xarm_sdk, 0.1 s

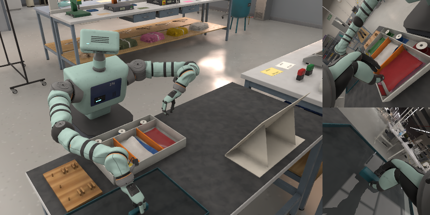R 772 -266 52, 0 0 -100, 100 -2 0, 12, tips 13 27 104, 16 51 106, 4 52 105. L 479 146 169, 0 0 -100, 3 100 0, 17, tips 12 -24 104, 18 -54 105, 3 -55 105. Base. Camera 1327 -636 856, -66 57 -50, 66 76 0
right.set_servo_cartesian([771.7, -265.7, 52.2, 179.8, -0.1, 88.7])
right.set_gripper_position(127)
right.move_thumb(12.6, 27.0, 104.2)
right.move_index(16.2, 51.3, 106.0)
right.move_middle(4.2, 52.0, 104.9)
left.set_servo_cartesian([479.1, 145.9, 169.5, -179.8, 0.2, 178.1])
left.set_gripper_position(184)
left.move_thumb(12.4, -24.4, 104.1)
left.move_index(17.5, -54.3, 105.0)
left.move_middle(3.3, -54.7, 105.1)
base.move(0.0, 0.0, 0.0)

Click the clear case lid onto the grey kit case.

right.set_servo_cartesian([771.0, -265.9, 61.4, 179.8, -0.1, 88.7])
right.set_gripper_position(3)
right.move_thumb(15.9, 55.0, 90.8)
right.move_index(16.7, 28.7, 96.1)
right.move_middle(4.3, 42.5, 100.7)
left.set_servo_cartesian([479.0, 146.2, 169.3, -179.8, 0.2, 178.1])
left.set_gripper_position(182)
left.move_thumb(12.4, -24.6, 104.1)
left.move_index(17.5, -54.2, 105.0)
